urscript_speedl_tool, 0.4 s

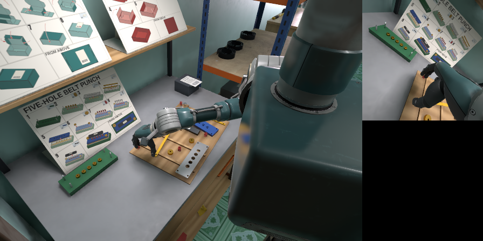R -126 649 564, -2 100 -1, -82 -2 57, 66, tips 15 6 125, 23 87 126, 6 87 125, -10 41 65, -21 39 59. Base. Camera 736, 2 66 75, 100 -3 0

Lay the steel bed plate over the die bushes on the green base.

speedl(in_tool([-0.137, -0.181, 0.008, 0.03, -0.01, -0.07]), a=5)
rq_move(67)
set_thumb([0.000, -0.019, -0.003])
set_index([-0.001, 0.011, 0.000])
set_middle([0.000, 0.011, 0.000])
set_ring([0.000, 0.001, 0.004])
set_little([-0.002, 0.001, 0.004])
set_base([0.000, 0.000, 0.000])
